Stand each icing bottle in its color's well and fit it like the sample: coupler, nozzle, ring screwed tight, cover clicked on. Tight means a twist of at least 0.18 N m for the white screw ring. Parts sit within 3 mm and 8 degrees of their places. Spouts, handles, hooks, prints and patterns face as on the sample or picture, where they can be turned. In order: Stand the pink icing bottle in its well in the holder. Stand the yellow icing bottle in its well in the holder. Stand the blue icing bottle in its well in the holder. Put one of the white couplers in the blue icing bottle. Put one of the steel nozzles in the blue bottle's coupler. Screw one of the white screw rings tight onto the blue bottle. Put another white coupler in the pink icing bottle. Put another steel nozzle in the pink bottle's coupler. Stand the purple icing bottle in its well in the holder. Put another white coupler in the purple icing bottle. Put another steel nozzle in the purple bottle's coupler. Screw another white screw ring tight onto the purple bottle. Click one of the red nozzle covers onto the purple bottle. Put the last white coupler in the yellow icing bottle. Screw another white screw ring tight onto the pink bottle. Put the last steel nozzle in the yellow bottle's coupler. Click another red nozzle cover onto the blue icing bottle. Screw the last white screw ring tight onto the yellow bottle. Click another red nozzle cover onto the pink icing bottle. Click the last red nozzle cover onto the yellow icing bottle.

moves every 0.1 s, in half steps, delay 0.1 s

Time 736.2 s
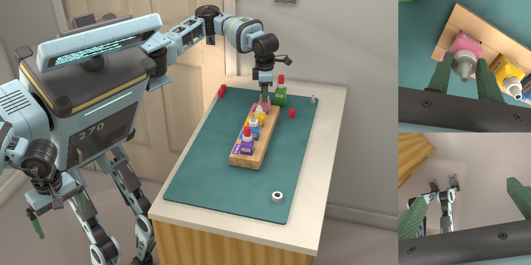C537 R394722451500600500426500432110e321643457 L541739615500600500487500401032e492685674

L499506502502608501500
L501506503502608501500
L500500500500500500500
hold
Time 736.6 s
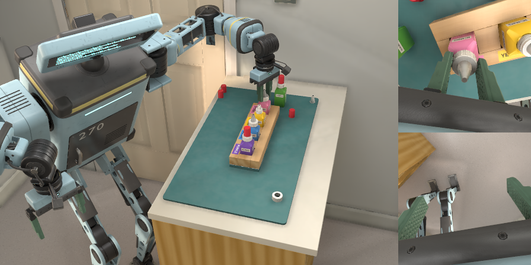C537 R394722451500600500426500432110e321643457 L541740615500600500419500441032e492685674

hold
hold
hold
L501500503500500500504
L501502503502512501500
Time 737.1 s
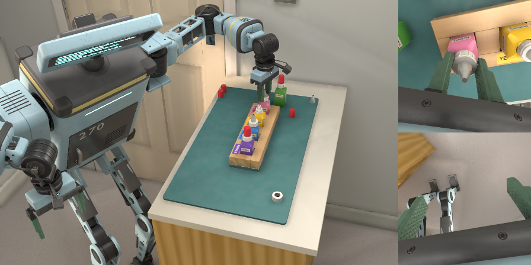C537 R394722451500600500427500432110e321643457 L541740615500600500432500427031e492684674

L499502502502524501500
L500502500502532501500e503508499
L500502500502534501500
L501502503502534501500
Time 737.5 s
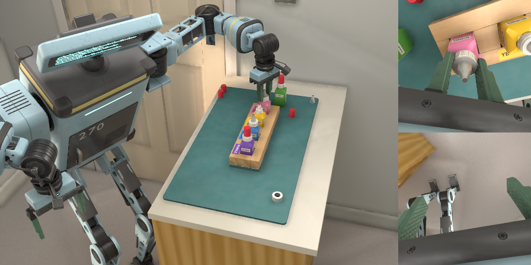C537 R394722451500600500426500432110e321643457 L541740615500600500422500437031e492685674

L501502503502534501500
L500500500500494500500
hold
hold
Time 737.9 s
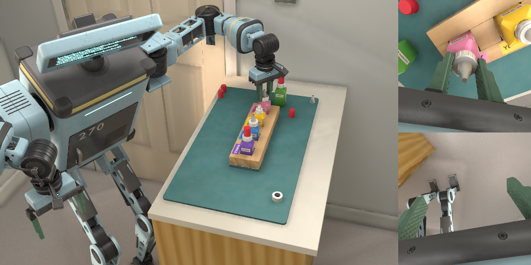C537 R394722451500600500427500432110e321643457 L541740615500600500415500447031e492685674

hold
hold
L500500500500500500512
hold
hold
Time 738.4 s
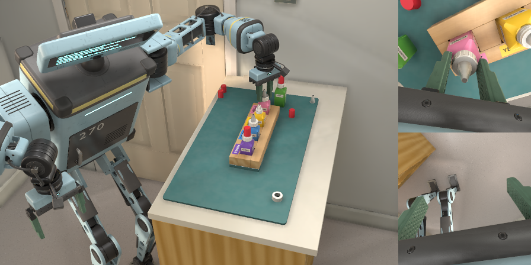C537 R394722451500600500427500432110e321643457 L541740615500600500417500444042e492685674

hold
L500496500
L500482500
L504462501500498500500
L512440507500490500500
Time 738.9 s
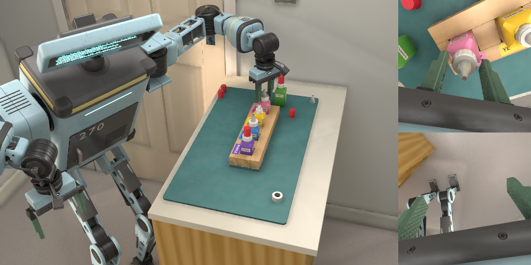C537 R394722451500600500426500432110e321643457 L541738615500600500417500444043e492685674

L526430515500482500500
L553448529500478500500
L575474540500478500500
L583500545502478501500e528510479
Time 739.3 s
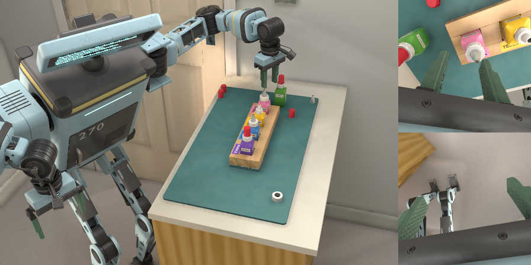C537 R394722451500600500426500432110e321643457 L547725618500600500424500435043e494685672

L584518548502478501500
L584528548500480500500
L584534548500480500487
L585538546501478498500
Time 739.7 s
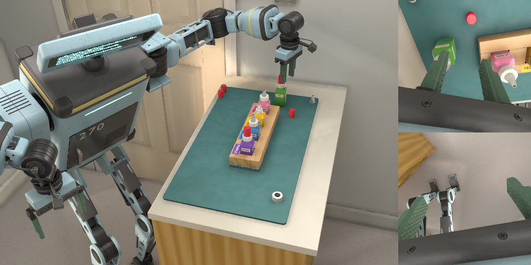C537 R394722451500600500427500432110e321643457 L565727628499600499435499424043e501686667

L583542545501478498500
L579548544503478499500
L572556541503478499500
L559564532501480498500
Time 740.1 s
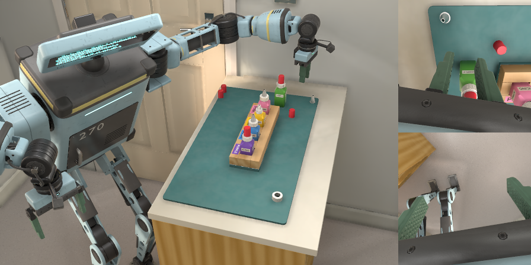C537 R394722451500600500427500432110e321643457 L583736638499600499449499414030e510688657

L544566524501480496500
L526556515503478497500
L512540509503480499500
L503520503
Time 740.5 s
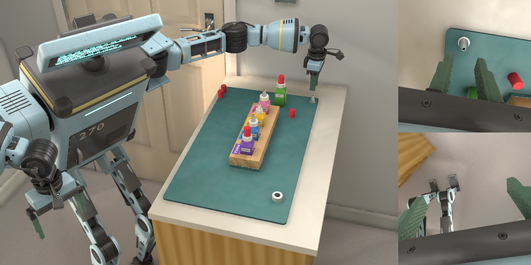C537 R394722451500600500427500432110e321643457 L593749644500600500464500407030e516692647

L502506501500496500500
hold
hold
L501516498
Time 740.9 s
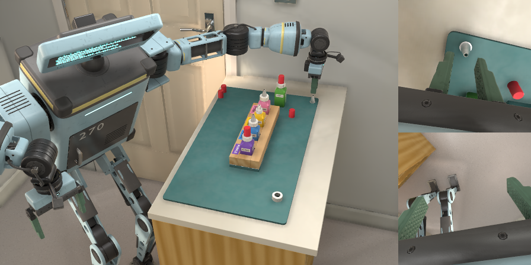C537 R394722451500600500426500432110e321643457 L593752644500600500469500405030e517693646

L499534497501500498500
L499550497
L500556500
L501542498
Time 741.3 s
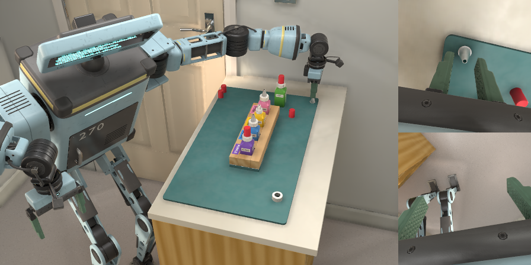C537 R394722451500600500427500432110e321643457 L593758644500600500469500405030e517695646

L501520498
L500506500
hold
hold
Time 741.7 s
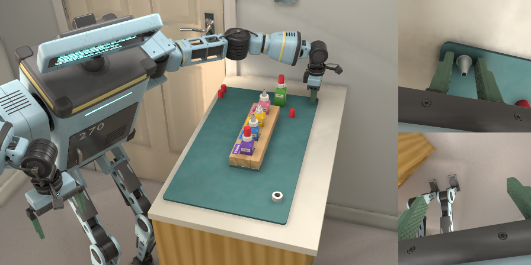C537 R394722451500600500427500432110e321643457 L593764643500600500469500405030e517697644

L500500500500500500485
hold
hold
hold
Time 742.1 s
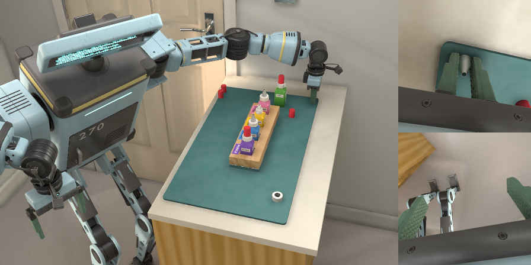C537 R394722451500600500427500432110e321643457 L593764643500600500469500405017e517697645

L500496500
L500482500
L499464497
L490442492
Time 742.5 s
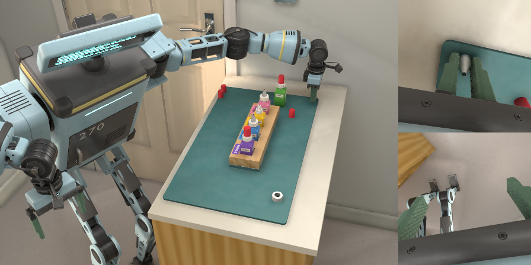C537 R394722451500600500426500432110e321643457 L593761643500600500469500405017e517697645

L479426483500502500500
L462424470
L448432458
L438444450499502502500
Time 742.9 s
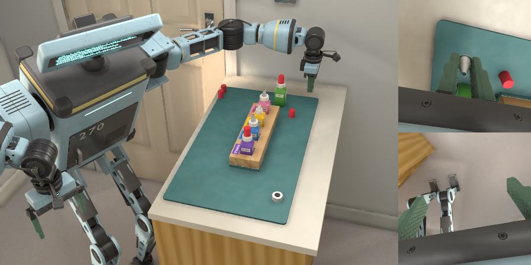C537 R394722451500600500426500432110e321643457 L587746638501600500468501405017e513691653

L433456446
L428466442499502502500
L425470439e475494531
L423474438499502502500e480500524
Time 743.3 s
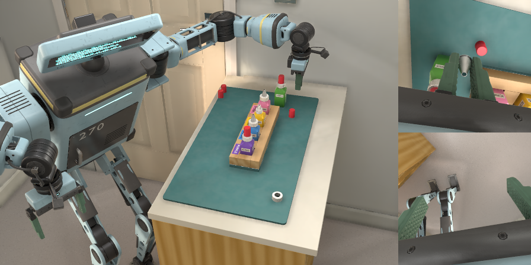C537 R394722451500600500426500432110e321643457 L572737626501600500466501406017e506687662

L425474439
L425474439499502502500
L425476439
L426476437499502502500
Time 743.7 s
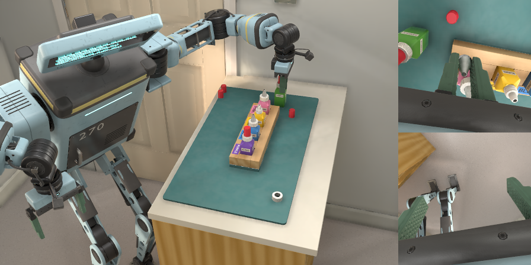C537 R394722451500600500426500432110e321643457 L556731613501600500465501406017e502686666

L426476437
L429480440499502502500
L437486447
L450496459499502502500
